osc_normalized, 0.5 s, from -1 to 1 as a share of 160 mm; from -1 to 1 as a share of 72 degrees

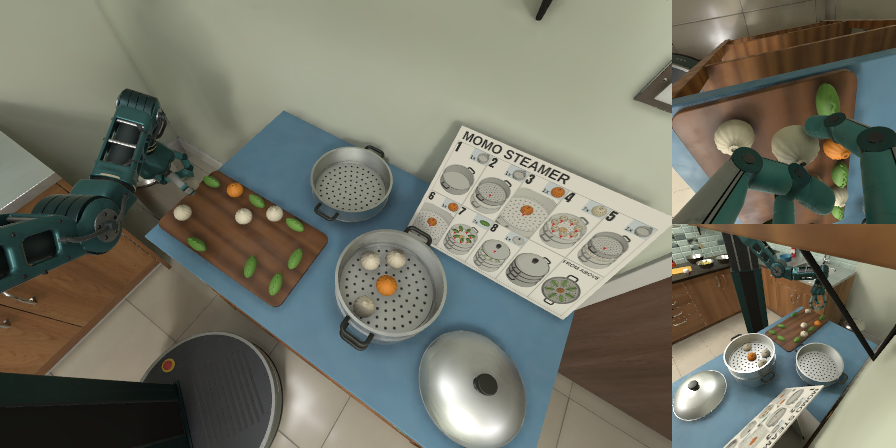R 297 441 76, 24 -4 -97, 96 -17 24, 42, tips 0 29 106, 26 15 152, -25 14 152. Base. Camera 437 -174 739, 23 44 -87, 90 -44 1

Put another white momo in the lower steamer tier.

[0.063, -0.107, 0.063, 0.125, -0.084, 0.078, 0.64, 0.000, 0.000, 0.000, 0.000, 0.000, 0.000, 0.000, 0.000, 0.000, 0.000, 0.000, 0.000]
